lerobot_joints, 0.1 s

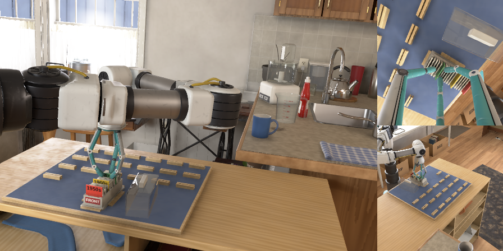R joints 100 106 -98 121 -92 90 60, 294 -457 79, 2 2 -100, -71 71 0, 25, tips 0 -21 199, 15 10 199, -16 10 199. Torso joints 372. Base. Camera -772 -22 561, 80 -54 -27, -54 -84 8
{"j1.pos": 100.4, "j2.pos": 106.5, "j3.pos": -98.3, "j4.pos": 121.2, "j5.pos": -91.6, "j6.pos": 89.9, "j7.pos": 59.8, "grip.pos": 15, "thumb_x.pos": 0.0, "thumb_y.pos": -20.7, "thumb_z.pos": 199.2, "index_x.pos": 15.4, "index_y.pos": 9.5, "index_z.pos": 199.1, "middle_x.pos": -15.9, "middle_y.pos": 9.6, "middle_z.pos": 199.4, "t1.pos": 372.5, "forward.pos": 0.0, "left.pos": 0.0, "turn_left.pos": 0.0}

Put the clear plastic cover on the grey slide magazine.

{"j1.pos": 100.4, "j2.pos": 106.5, "j3.pos": -98.3, "j4.pos": 121.1, "j5.pos": -91.6, "j6.pos": 89.9, "j7.pos": 59.8, "grip.pos": 17, "thumb_x.pos": 0.0, "thumb_y.pos": -22.3, "thumb_z.pos": 199.2, "index_x.pos": 18.6, "index_y.pos": 11.1, "index_z.pos": 199.1, "middle_x.pos": -18.8, "middle_y.pos": 11.0, "middle_z.pos": 199.3, "t1.pos": 372.5, "forward.pos": 0.0, "left.pos": 0.0, "turn_left.pos": 0.0}
